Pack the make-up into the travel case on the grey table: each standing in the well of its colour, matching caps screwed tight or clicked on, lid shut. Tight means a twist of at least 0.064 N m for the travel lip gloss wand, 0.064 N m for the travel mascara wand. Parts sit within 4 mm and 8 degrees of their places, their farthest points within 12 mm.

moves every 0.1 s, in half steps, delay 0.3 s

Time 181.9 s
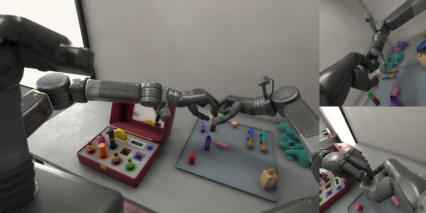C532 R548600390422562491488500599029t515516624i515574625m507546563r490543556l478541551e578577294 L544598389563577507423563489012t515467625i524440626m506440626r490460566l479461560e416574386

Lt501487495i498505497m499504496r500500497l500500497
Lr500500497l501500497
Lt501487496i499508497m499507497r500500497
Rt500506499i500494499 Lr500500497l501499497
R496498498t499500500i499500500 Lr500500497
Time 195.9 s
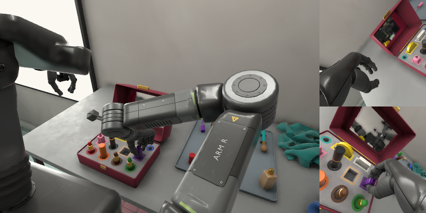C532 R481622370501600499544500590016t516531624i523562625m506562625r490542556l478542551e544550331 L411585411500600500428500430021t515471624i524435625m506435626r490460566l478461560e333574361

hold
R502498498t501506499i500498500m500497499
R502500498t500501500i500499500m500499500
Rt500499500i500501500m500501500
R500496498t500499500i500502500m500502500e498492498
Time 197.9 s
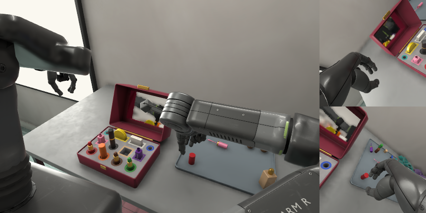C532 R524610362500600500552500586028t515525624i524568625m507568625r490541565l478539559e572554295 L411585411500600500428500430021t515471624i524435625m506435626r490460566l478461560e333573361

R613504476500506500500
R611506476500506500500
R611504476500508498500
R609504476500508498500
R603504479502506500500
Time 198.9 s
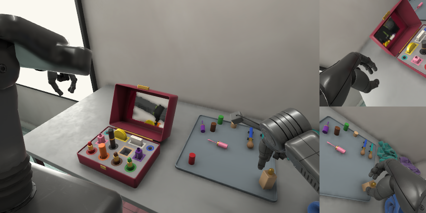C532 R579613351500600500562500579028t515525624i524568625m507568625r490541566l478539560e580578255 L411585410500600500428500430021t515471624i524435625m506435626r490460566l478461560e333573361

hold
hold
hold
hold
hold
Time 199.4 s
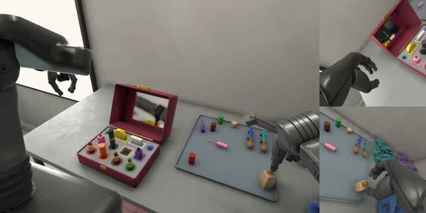C532 R586614350500600500563500578028t515525624i524568625m507568625r490541566l478539560e580580253 L411585410500600500428500430021t515471624i524435625m506435626r490460566l478461560e333573361

hold
R496498500
hold
R498498498
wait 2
R500514498
R500530498
R500534498
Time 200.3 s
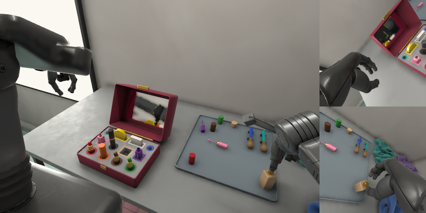C532 R585614350501600500563500578028t515525624i524568625m507568625r490541566l478539560e580580253 L411585410500600500428500430021t515471624i524435625m506435626r490460566l478461560e333573361

R500528498
R500516498
hold
hold
hold
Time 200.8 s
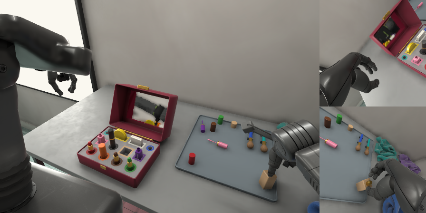C532 R585620350501600500562500578028t515525624i524568625m507568625r490541566l478539560e580581252 L411585410500600500428500430021t515471624i524435625m506435626r490460566l478461560e333573361

Rt500505500i500496500m500495500
R500500500
Rt500505500i500496500m500495500
Rt500505500i500496500m500495500
Rt500504500i500496500m500495500
Rt500505500i500496500m500495500
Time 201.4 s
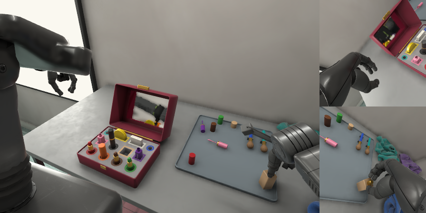C532 R586621350501600500563500578020t515529624i524565625m507564625r490541566l478539560e580581252 L411585410500600500428500430021t515471624i524435625m506435626r490460566l478461560e333573361

Rt500505500i500496500m500494500
Rt500501500i500496500m500494500
Ri500495500m500499499
Ri500495500
R498498498
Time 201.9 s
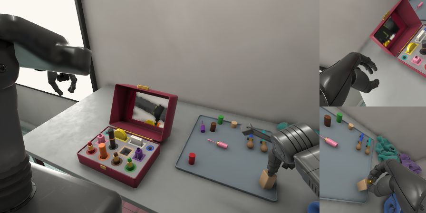C532 R586621350501600500563500578010t515534625i524559625m507557626r490541566l478539560e580581252 L411585410500600500428500430021t515471624i524435625m506435626r490460566l478461560e333573361

R498488498t501508498i499499499m499495499
R498472498t501512497i499497498m499493498r500500497l501501498
R482460503500496500500
R456458508500490500500t501510497m500495498r500500497l501501497
R427462516500482500500t501511497i499495498m500494498r500500497e503478524
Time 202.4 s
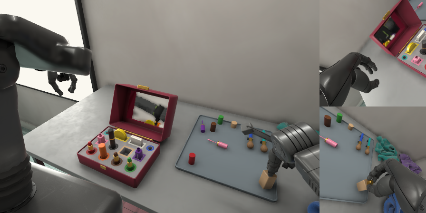C532 R586620350501600500563500578008t515533625i524556626m506556625r490541566l478539559e580581252 L411585411500600500428500430021t515471624i524435625m506435626r490460566l478461560e333573361

R407468521500478500500t501512496l500500498e504470530 Le498496500
R393472524500474500500t501513496i498494498m500493497r500500497l500500498e502466538
R391474524500474500500l500500498e500462546
R389472524500472500500r500501497l500501498
R389472524500472502500t500512496l500501498
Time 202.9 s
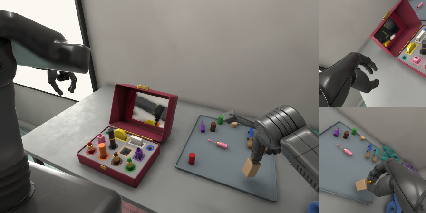C532 R570611354501600500552500586007t515535625i524556625m506556626r490541561l479540556e580577257 L411585410500600500428500430021t515471624i524435625m506435626r490460566l478461560e333573361

R389472524500472502500
R391472524500474500500r500501498l500501498
R391472524500474500500e482448573
R389472524500472502500e478448571
R389472524500472502500e472448574
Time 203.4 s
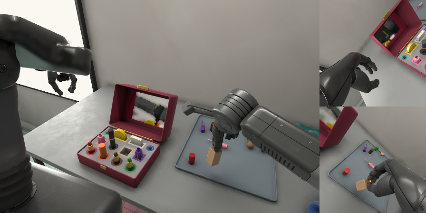C532 R541605360501600500529500596007t515534625i523557625m507556626r490541558l478541553e580567271 L411585410500600500428500430021t515471624i524435625m506435626r490460566l478461560e333573361

R389472524500474502500m499493497r499501499e466452578
R391472524500474500500e460454578
R391474524500472500500e456460576
R391472524500472502500e450462575
R391472524500474502500e446466573
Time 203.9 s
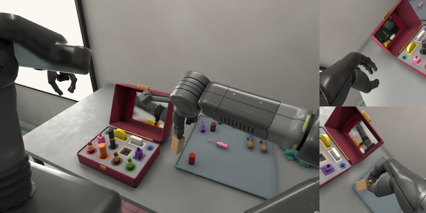C532 R512598367501600500505500600007t515534625i523556625m507556626r490543556l478542551e573553290 L411585411500600500428500430021t515471624i524435625m506435626r490460566l478461560e333573361

R391472524502474502500e440468571
R391474524502472500500e436474569
R403494521500474500500e439486565
R421534516500480502500e455506558
R450562509500488502500
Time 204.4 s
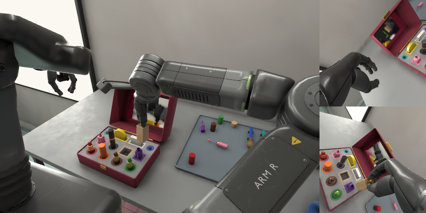C532 R483592374501600500481500598007t515534625i523556625m506556626r490543556l478542551e560543310 L411585411500600500428500430021t515471624i524435625m506435626r490460566l478461560e333573361

R480570501
R498560498
R502544498
R502526498
hold
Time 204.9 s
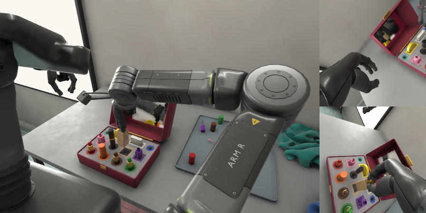C532 R468603377501600499469501595007t515534625i523556625m506556626r490543556l478542551e549544323 L411585411500600500428500430021t515471624i524435625m506435626r490460566l478461560e333573361

hold
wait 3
R504498498
hold
R504498496
hold
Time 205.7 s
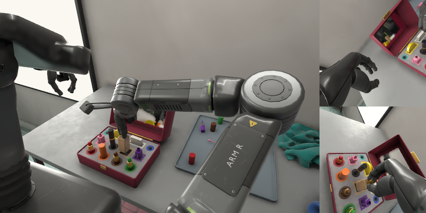C532 R469608377501600499469501595007t515534625i523556625m506556626r490543556l478542551e550548325 L411585411500600500428500430021t515471624i524435625m506435626r490460566l478461560e333573361

hold
hold
R500500498504498498500t499512497
R500504498504496496500
R502508498504496496500
R502512498
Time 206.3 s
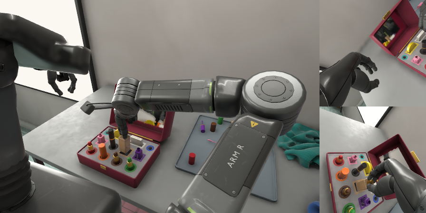C532 R469608377501600499469501595007t515534625i523556625m506556626r490543556l478542551e550548325 L411585411500600500428500430021t515471624i524435625m506435626r490460566l478461560e333573361

R502512498502498498500
R500512498e496500504
R500516496e498502504
R500522496e500508506
R502524498e498512508
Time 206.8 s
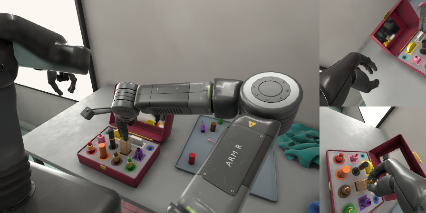C532 R469611377503600502467499594007t514534625i523556625m506556626r490543556l478542551e550549326 L411585411500600500428500430021t515471624i524435625m506435626r490460566l478461560e333573361

R502520498
R502510498
R500504498
hold
hold
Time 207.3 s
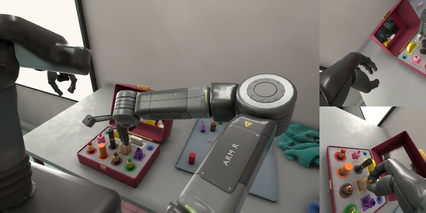C532 R469616377504600502466499594007t514534625i523556625m506556626r490543556l478542551e549550327 L411585411500600500428500430021t515471624i524435625m506435626r490460566l478461560e333573361

hold
R502498498t500506498i500497499m500496498
R502500498t499500500i500499500m500499500
Rt500499500i500501500m500501500
R502496498t500499500i500502500m500502500
R502486498t500498500i500503500m500503500
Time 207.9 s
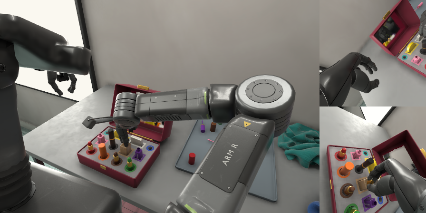C532 R469617377504600502466499594007t514534625i523556625m507556626r490543556l478542551e549551327 L411585411500600500428500430021t515471624i524435625m506435626r490460566l478461560e333573361

R502476498t500498500i500503500m500503500
R500472496t500494500i500508500m500509500r500499504l501498502
R500478496t501496499i500506500m500508499l501498503
R500486498t501498499m500505499r501497504l500498505
Rr500499505l500499504
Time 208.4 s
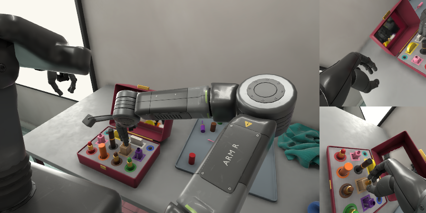C532 R469615377504600502466499594014t514531625i524559625m507559626r490543556l478542551e549550327 L411585411500600500428500430021t515471624i524435625m506435626r490460566l478461560e333573361

Rr500499505
R502498498r500500504l501500502
Rl501500502
R502488498t500495500i500506500m500505500r500500502
R502472498r500500501l500500502
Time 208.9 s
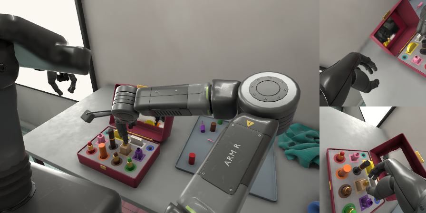C532 R469612377504600502466499594023t515528624i524565625m507566625r490540563l478539557e549549326 L411585411500600500428500430021t515471624i524435625m506435626r490460566l478461560e333573361

R511464487500502500500l500500501
R533472470500506502500
R556488453500512502500e545494448
R577506442498516502500e561504433
R592516455498516502500e562520429
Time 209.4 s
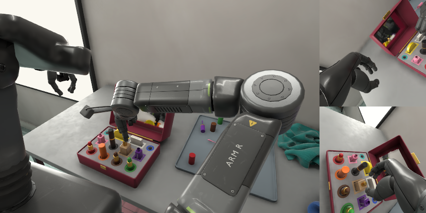C532 R470608376504600502467499594033t515523624i524571625m507571625r490540566l479539559e550547324 L411585411500600500428500430021t515471624i524435625m506435626r490460566l478461560e333573361

R603518485498514502500e564536429
R607516518500512500500e555544439
R604512543500510500500e540536452
R597510557500508500500
R593506563500508500500
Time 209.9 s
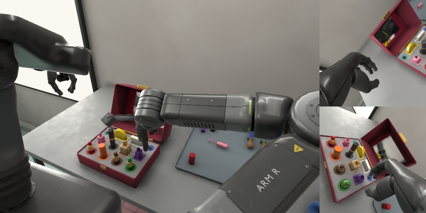C532 R490610367502600501478499598033t515523624i524571625m507571625r490540566l479539559e565550307 L411585410500600500428500430021t515471624i524435625m506435626r490460566l478461560e333573361

R592506567500508500500
R590506569500506500500
R586504574500506500500e501516512
R586504576500506500500e497512520
R584504576502506500500e491514528
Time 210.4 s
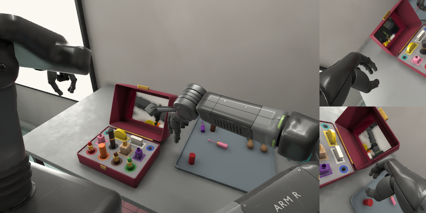C532 R515613382501600500486500599033t515523624i524571625m507571625r490540566l479539559e573559299 L411585411500600500428500430021t515471624i524435625m506435626r490460566l478461560e333573361

R582504576502504500500e488512535
R580504576502504500500
R582504578502506500500
R584504578
R582502578500504500500
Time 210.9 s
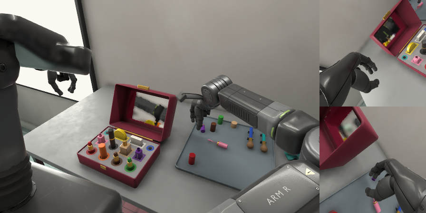C532 R537614402501600500491500600033t515523624i524571625m507571625r490540566l479539559e571563305 L411585411500600500428500430021t515471624i524435625m506435626r490460566l478461560e333573361

R578502574500506500500
R572502566
R561504559502504500500
R551514547
R538524536502502498500
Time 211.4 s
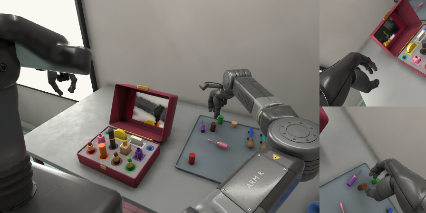C532 R559616422500600499495501600033t515523624i524571625m507571625r490540566l479539559e564570320 L411585411500600500428500430021t515471624i524435625m506435626r490460566l478461560e333573361

R521530517502502498500
R506526504
R502514496
hold
hold
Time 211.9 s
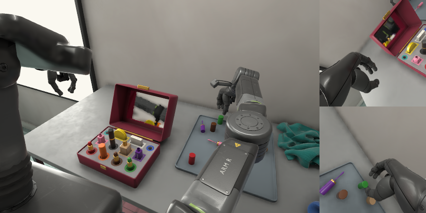C532 R570621434500600500497500600033t515523624i524571625m507571625r490540566l479539559e550577335 L411585411500600500428500430021t515471624i524435625m506435626r490460566l478461560e333573361

hold
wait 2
R498498496
hold
R498498494
hold
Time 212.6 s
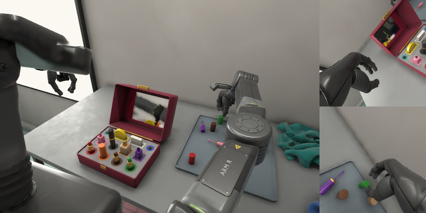C532 R570623434500600500497500600033t515523624i524571625m507571625r490540566l479539559e550578335 L411585411500600500428500430021t515471624i524435625m506435626r490460566l478461560e333573361

hold
hold
R500508498
R500518498
R500528496
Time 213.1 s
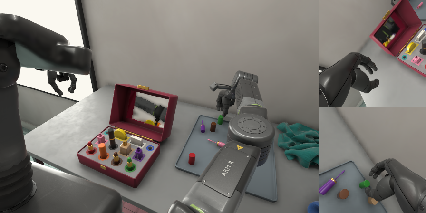C532 R570623433500600500497500600033t515523624i524571625m507571625r490540566l479539559e551578334 L411585411500600500428500430021t515471624i524435625m506435626r490460566l478461560e333573361

R500528496
R500526496
R498518496
hold
R500502496
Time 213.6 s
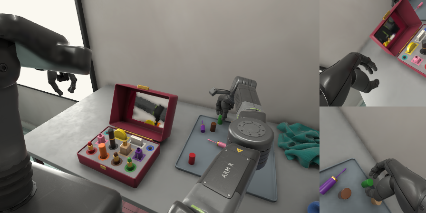C532 R570629433500600500497500600033t515523624i524571625m507571625r490540566l479539559e552581334 L411585411500600500428500430021t515471624i524435625m506435626r490460566l478461560e333573361

hold
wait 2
Rt500505500i500495500m500495500
R500500498
Rt500505500i500494500m500495500
Rt500504500i500494500m500495500
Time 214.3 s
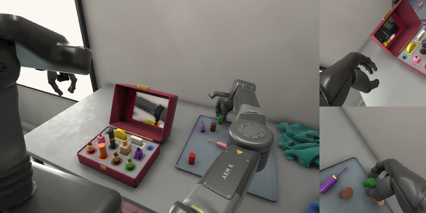C532 R570631433500600500497500600033t515523624i524571625m507571625r490540566l479539559e552582334 L411585411500600500428500430021t515471624i524435625m506435626r490460566l478461560e333573361

Rt500504500i500494500m500495500
Rt500504500i500494500m500495500
Rt500499500i500498500m500495500
Rt500503499i499498499m500499499
Rt501509497i499497498m499498498r500500498l500500499
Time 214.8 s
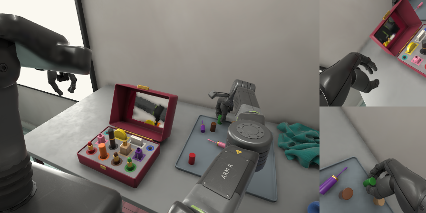C532 R570632434500600500497500600019t515529624i524563626m507563625r490540566l479539559e552582334 L411585411500600500428500430021t515471624i524435625m506435626r490460566l478461560e333573361

Rt501514496i499495498m499497498r500500497l501500497
hold
R500488496t501511497i499494498m500495498r500500497l501501497e494488504
R498470496t501510498r500500497l501501497e494480504
R489452489500498500500e509472489
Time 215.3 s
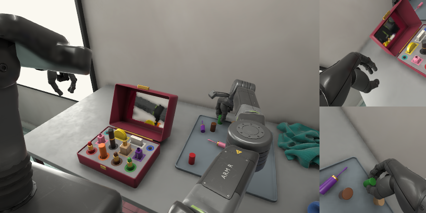C532 R570632434500600500497500600016t515530624i524561625m506562625r490540564l479539558e552582334 L411585411500600500428500430021t515471624i524435625m506435626r490460566l478461560e333573361

R473444475500494500500r500500497l500500498
R458438460500488500500
R441434449500484500500r500501497l500500498
R431432442500484500500
R427430440500482502500e531456450
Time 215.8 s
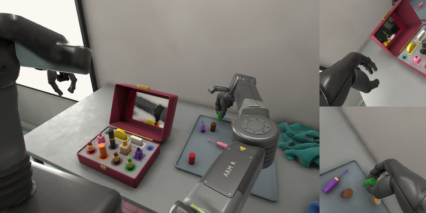C532 R568624432500600500496500600016t515531624i524561625m506561625r490540560l479540554e555576331 L411585411500600500428500430021t515471624i524435625m506435626r490460566l478461560e333573361

R427428440500482502500r499501499l500501499
R427430442498482500500
R425430440498480500500
R425434438498480502500r500501499l500501499
R420442434500480502500e508472468
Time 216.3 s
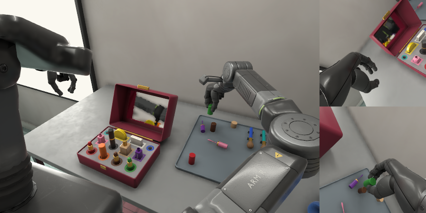C532 R551607418500600501481499598016t515531624i524561625m506561625r490541557l479540552e565565317 L411585410500600499428500430021t515471624i524435625m506435626r490460566l478461560e333574361

R416452432500478500500e505472474
R414462430500478500500e505478476
R414474430498478500500e503484482
R412484428498478502500
R412498428498478502500
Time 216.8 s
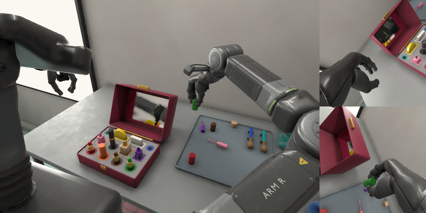C532 R530591402501600501464499593016t515531624i524561625m506561625r490542556l478542551e568557308 L411585410500600500428500430021t515471624i524435625m506435626r490460566l478461560e333573361

R412512428500478502500
R412522428500476500500e500496496
R414532430500478500500e498496500
R416538432500478500500e494498508
R418540432498478502500e493500514
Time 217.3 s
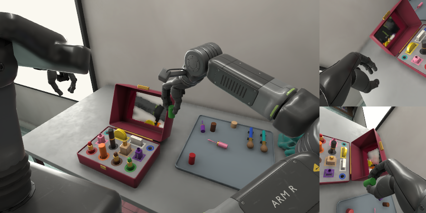C532 R507589384501600501446500584016t515531624i524561625m506561625r490542556l478542551e569555304 L411585411500600500428500430021t515471624i524435625m506435626r490460566l478461560e333573361

R420540434498480502500
R429536442500482500500
R439532449500484500500
R456526464500490502500
R477524477500494502500
